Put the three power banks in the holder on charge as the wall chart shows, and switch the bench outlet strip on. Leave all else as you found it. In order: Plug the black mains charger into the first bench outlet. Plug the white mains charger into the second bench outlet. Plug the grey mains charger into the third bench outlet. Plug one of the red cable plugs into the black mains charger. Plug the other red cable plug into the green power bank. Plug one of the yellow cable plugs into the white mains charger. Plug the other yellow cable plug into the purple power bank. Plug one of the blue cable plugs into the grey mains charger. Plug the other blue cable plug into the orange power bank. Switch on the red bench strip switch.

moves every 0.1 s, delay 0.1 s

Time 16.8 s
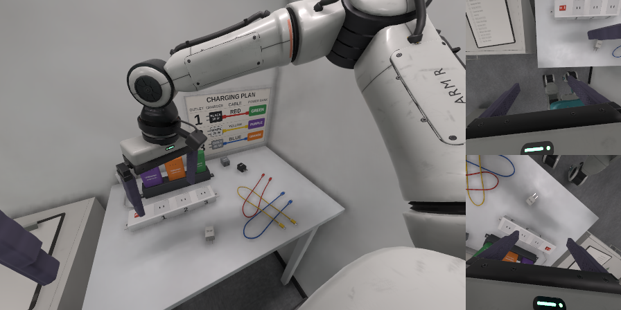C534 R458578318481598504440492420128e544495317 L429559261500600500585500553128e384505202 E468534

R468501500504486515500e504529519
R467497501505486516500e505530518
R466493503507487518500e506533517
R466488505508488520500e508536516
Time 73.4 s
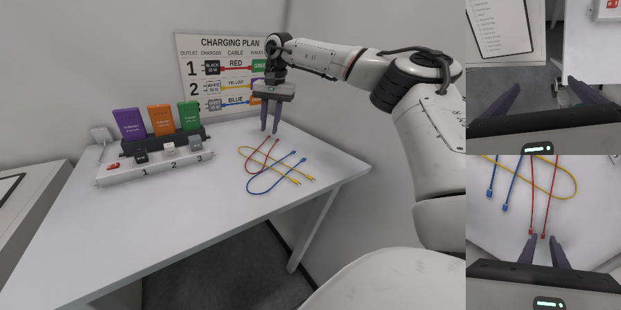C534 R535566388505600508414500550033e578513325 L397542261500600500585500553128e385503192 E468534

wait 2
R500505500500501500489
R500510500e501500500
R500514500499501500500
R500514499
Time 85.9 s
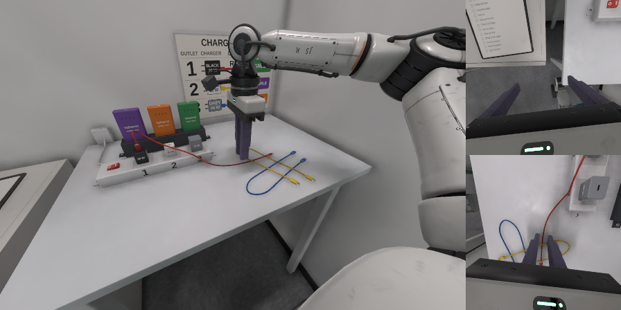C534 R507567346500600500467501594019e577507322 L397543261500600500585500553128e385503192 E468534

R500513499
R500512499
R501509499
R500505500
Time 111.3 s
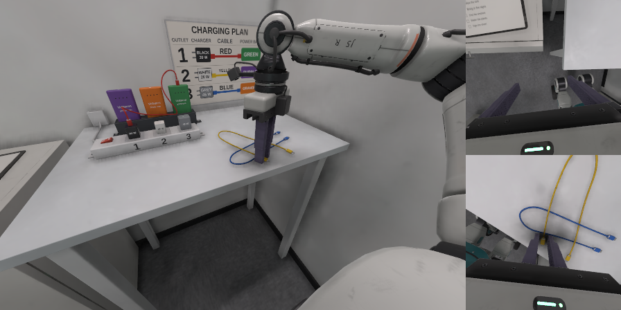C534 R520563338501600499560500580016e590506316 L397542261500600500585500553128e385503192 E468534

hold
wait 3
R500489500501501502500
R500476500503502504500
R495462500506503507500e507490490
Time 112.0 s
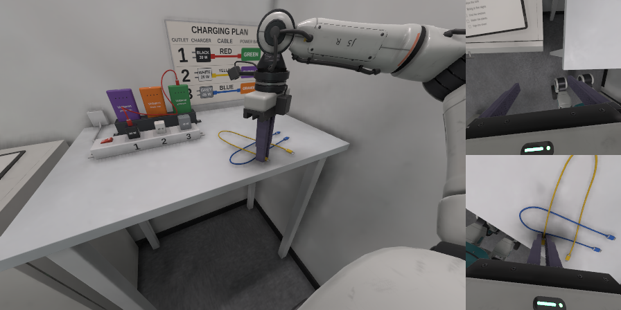C534 R520561338500600499560500580011e590506315 L397542261500600500585500553128e385503192 E468534

R488454502508504510500e505487488
R476455504511505513500e500486490
R464461507513506515500e496487493
R456465508515507516500e492485494
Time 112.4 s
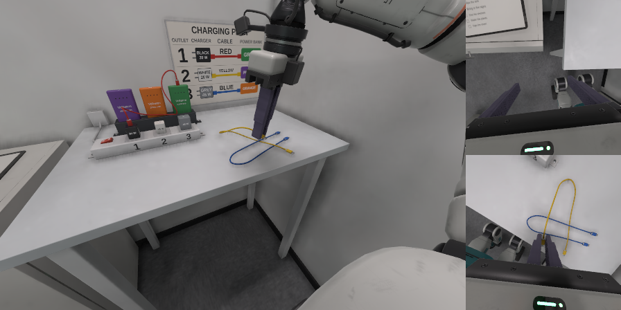C534 R515543339486598512565500576011e592501311 L397543261500600500585500553128e385503192 E468534

R453467508516507516500e490489498
R452468509516507516500e487492501
R452469509516507516500
R452470509517507516500
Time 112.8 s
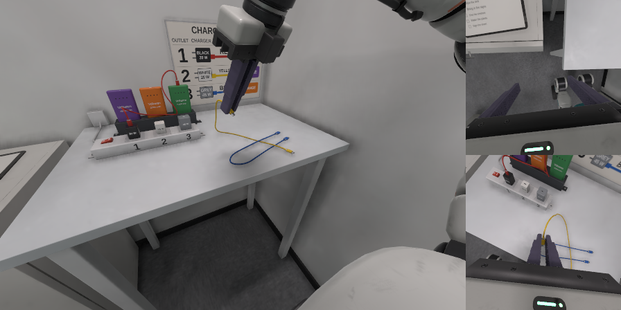C534 R495528342467587536573499569011e587496310 L397542261500600500585500553128e385503192 E468534

R451472508519507516500
R449479508520507515500
R448485508520507515500
R448490508521507515500
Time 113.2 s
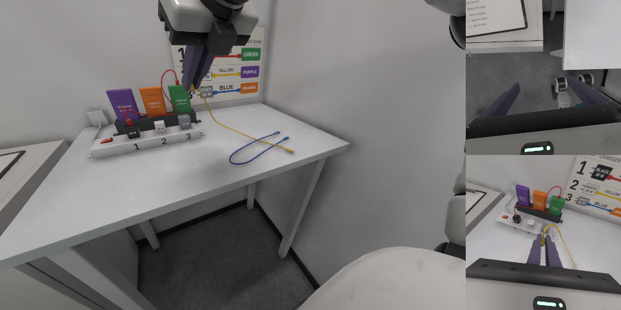C534 R473516346455565561580499560011e577488308 L397542261500600500585500553128e385503192 E468534

R449494508521507514500e452481492
R450498510521507513500
R454503513521507512500
R470517521517506509500
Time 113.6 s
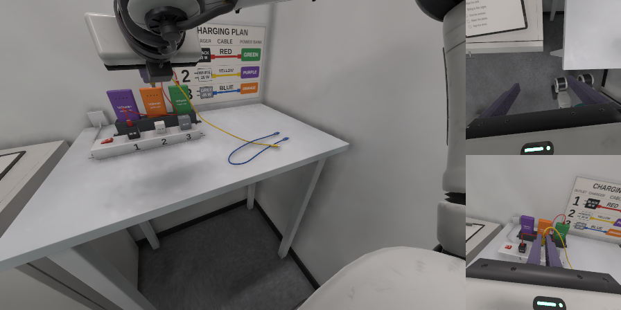C534 R451514350453533582586500550011e556481305 L397543261500600500585500553128e385503193 E468534

R488530528512504506500
R500537529508502504500e483519517
R503538522505501502500e488518515
R503533513e490515512
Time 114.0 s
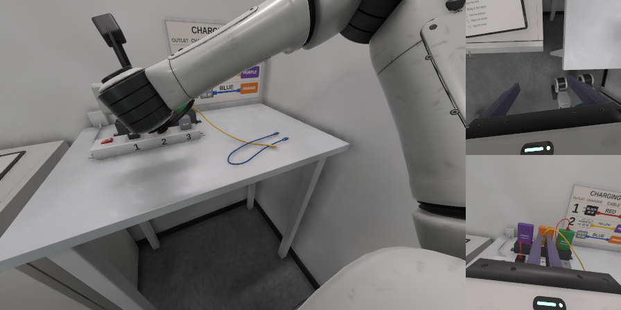C534 R443525360456512589590500544011e541487309 L397543261500600500585500553128e385503192 E468534

R502528506e492512509
R501519502500500500500e494508505
R501511501
R500505500
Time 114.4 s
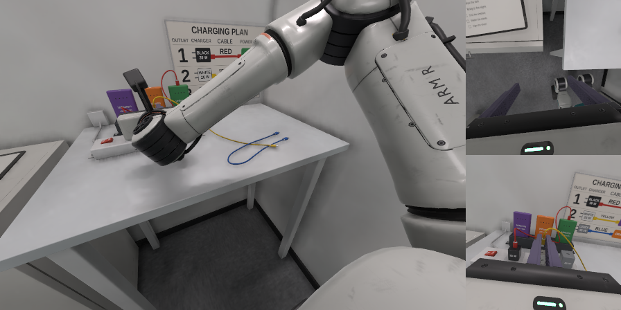C534 R443536364456509589590499544011e537492314 L397543261500600500585500553128e385503192 E468534

R500502500
hold
hold
hold
R500501500500501501500
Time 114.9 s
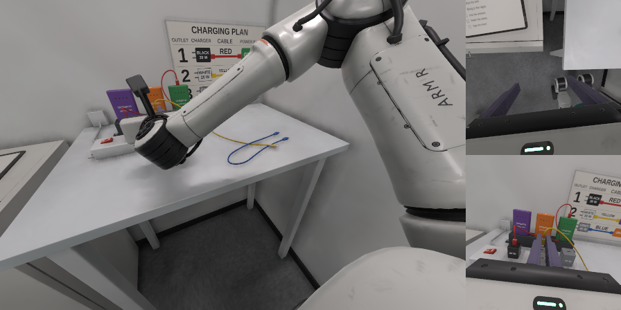C534 R443538364456509589590499544011e536493314 L397542261500600500585500553128e385503192 E468534

R500503501
R500504501501501501500
R500505501501501500500
R500505500500501500500
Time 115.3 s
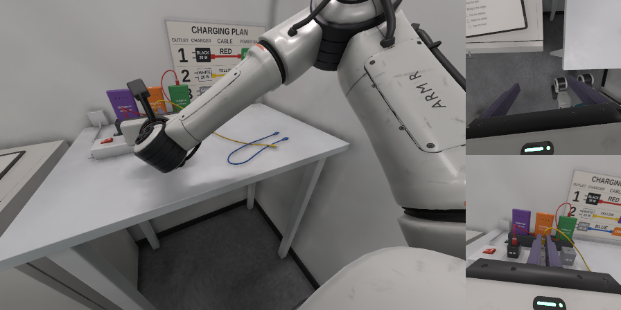C534 R443539364457508590590500543011e535494314 L397542261500600500585500553128e385503192 E468534

R500505500
R500505500
R500506500
R500507500499500499500
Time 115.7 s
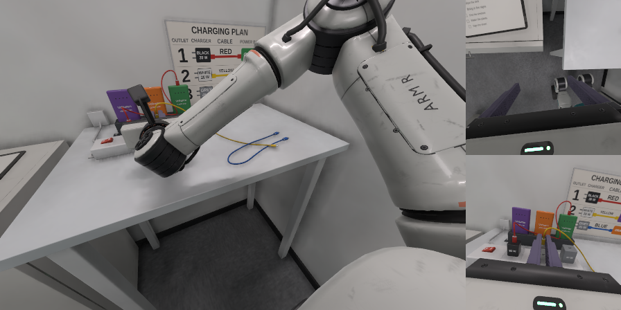C534 R443541364458508590591501542011e534495315 L397542261500600500585500553128e385503192 E468534

R500509500498500498500
R500512500497500498500
R500514500
R500514500496500498500
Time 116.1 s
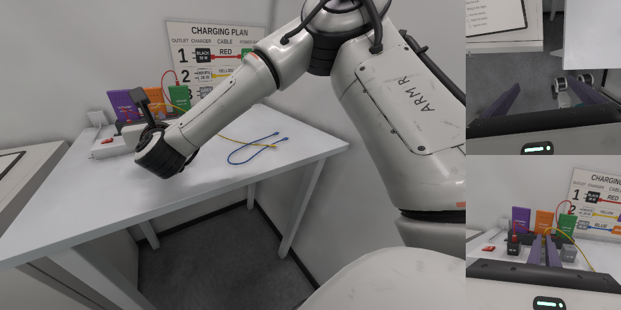C534 R443541364458508591591500542011e533495315 L397543261500600500585500553128e385503193 E468534

R500516500
R500517501
R500517501496499497500
R500520501495499497500e499501501
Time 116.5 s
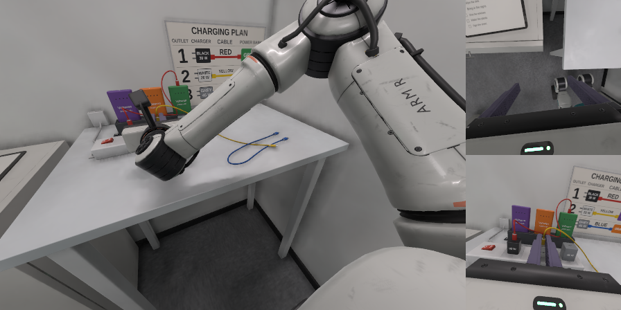C534 R443542364458508591591501542011e533496316 L397542261500600500585500553128e385503193 E468534

R500522501
R499502502500500500500
R499502502499500499500
hold
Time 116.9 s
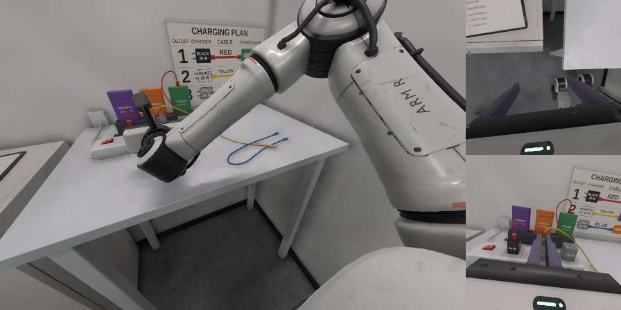C534 R443542364458507590591501542011e533496316 L397543261500600500585500553128e385503192 E468534

hold
hold
hold
R500500500
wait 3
R500501501500500500514
hold
hold
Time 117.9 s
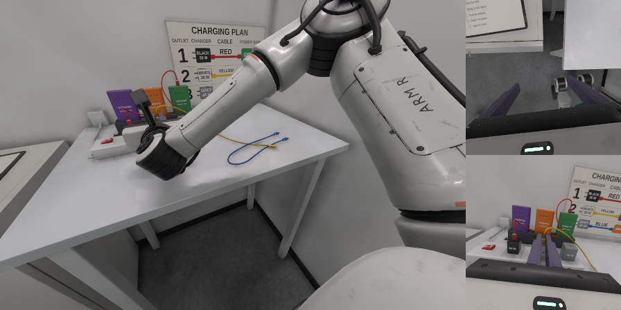C534 R443543364458508590591500542011e533496315 L397543261500600500585500553128e385503192 E468534

hold
hold
hold
R500499499
R503495493499500499500
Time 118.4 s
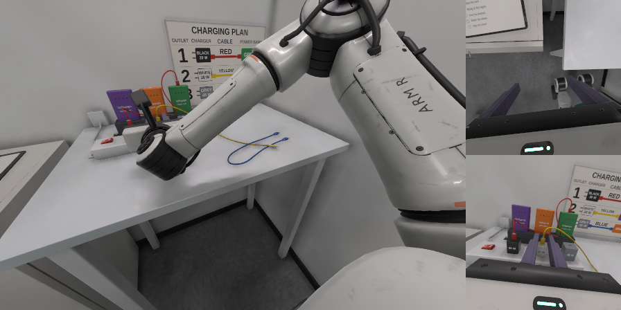C534 R443543364458509590591500542025e533496315 L397543261500600500585500553128e385503192 E468534

R507489485496500498500
R516481480490497495500
R526476478484494492500
R532478484480490489500e571482489
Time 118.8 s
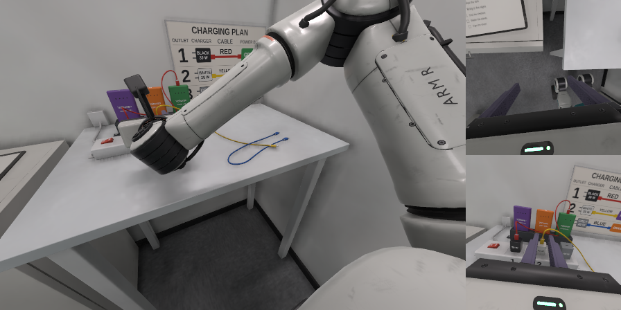C534 R447538358457517589590500544025e541491314 L397543261500600500585500553128e385503192 E468534

R533484493478487487500
R533488500478486486500
R532491504479486485500
R532496506480486484500
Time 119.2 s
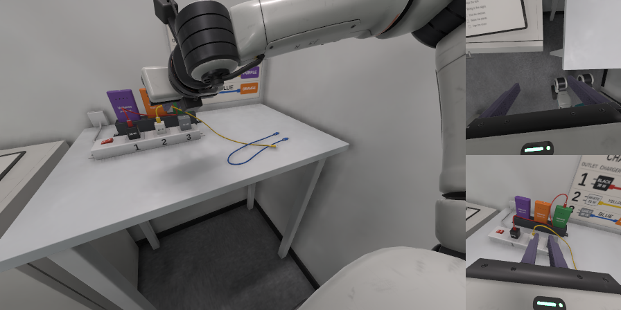C534 R462530355450550570581500558025e570488310 L397543261500600500585500553128e385503192 E468534

R534502506481486483500
R535507506482486481500
R535510507482486480500
R535512508483487478500
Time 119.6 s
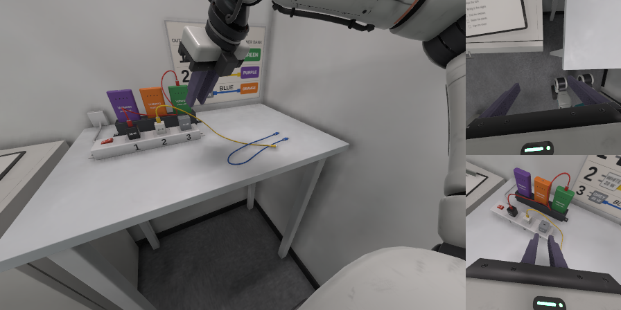C534 R476530358455579541567500574025e578494313 L397543261500600500585500553128e385503192 E468534

R536514508485487477500
R536521506486487477500
R537530505487488478500
R531537504490490481500
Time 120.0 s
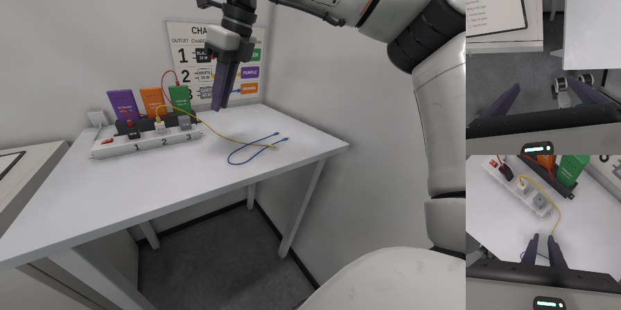C534 R492536361478597513551501586025e569496318 L397543261500600500585500553128e385503192 E468534

R522539502494493486500
R514531500497496491500e498506504
R509519500499498495500
R504508500500499497500
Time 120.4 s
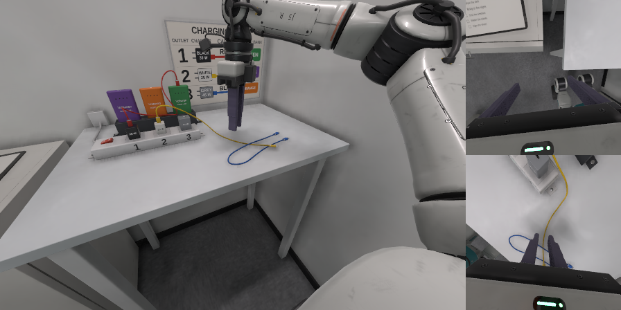C534 R502552362498600500541501591025e565500321 L397543261500600500585500553128e385503192 E468534

hold
R500501500500500500500
hold
hold
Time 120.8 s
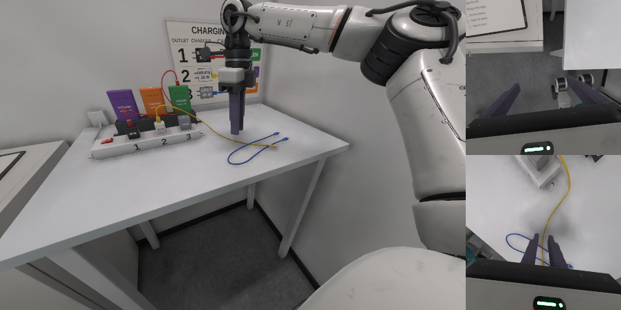C534 R504554362500600500540500592025e565500321 L397543261500600500585500553128e385503192 E468534

hold
R500503500
R500508500500501500496
R500513500500502500500
R500516501500503500494
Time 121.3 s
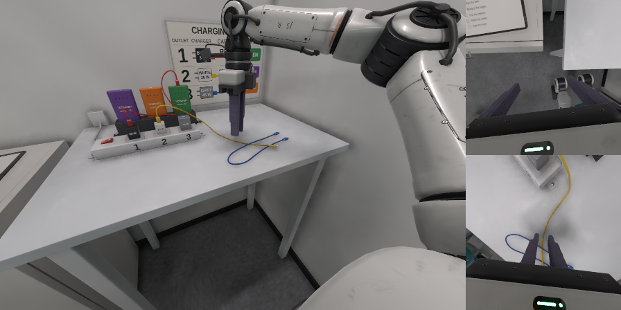C534 R503555362500600500541500591025e566501322 L397543261500600500585500553128e385503192 E468534

R500515501500503500500
R500513500500502500500
R500509500
R501506500500501500500
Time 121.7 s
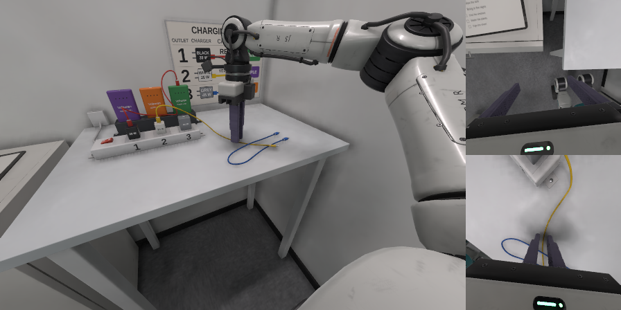C534 R503562362500600500544500590019e567503323 L397543261500600500585500553128e385503192 E468534

hold
hold
R500500500500500500482
hold
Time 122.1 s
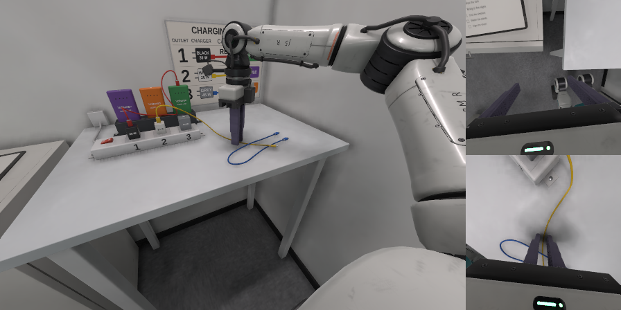C534 R504563362500600500545500589019e567504323 L397543261500600500585500553128e385503192 E468534

hold
hold
hold
hold
R495495500501498503500
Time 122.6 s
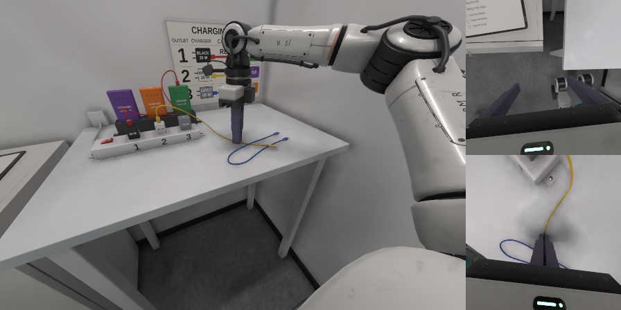C534 R504563362500600500545500589003e567504323 L397543261500600500585500553128e385503192 E468534

R490490499503495507500
R485484498505493511500
R481479497506491514500
R480478495505490515500
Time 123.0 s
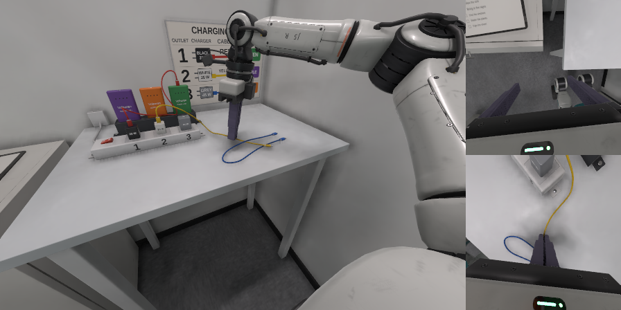C534 R499558361488599505537500593003e571504322 L397543261500600500585500553128e385503192 E468534

R480478494505490516500
R480479493504489516500
R480479491503488515500
R480481489503488515500e513505498
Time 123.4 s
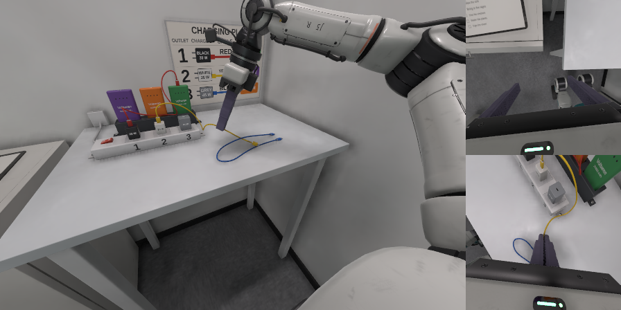C534 R490548358464593508522500598003e578505321 L397543261500600500585500553128e385503192 E468534

R481481487502488515500
R482481487501488515500
R482482487500487515500
R481482486500487515500
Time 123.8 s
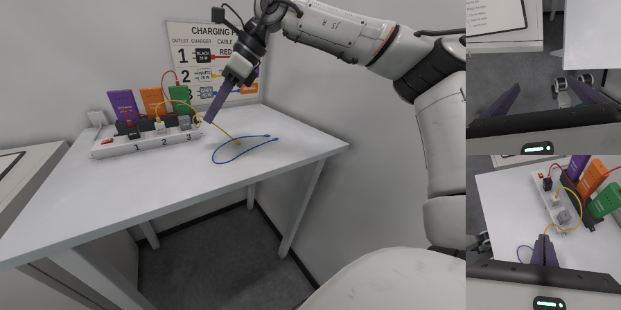C534 R481540353443582502503500600003e583509320 L397543261500600500585500553128e385503192 E468534

R482482486499488514500
R483484487499489513500
R486486490499490512500
R490490493498493508500
